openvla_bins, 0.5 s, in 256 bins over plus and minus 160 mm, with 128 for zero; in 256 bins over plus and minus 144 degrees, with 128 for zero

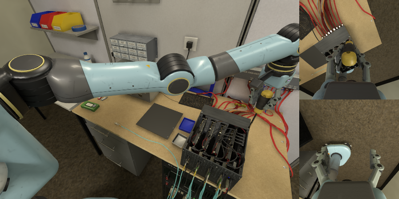R -83 709 130, 2 74 67, -51 59 -63, 104. L 405 14 522, 14 73 67, 42 57 -71, 31. Camera 1419, -6 -76 -65

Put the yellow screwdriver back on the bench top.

128 128 128 128 128 128 255 129 125 131 130 148 146 0
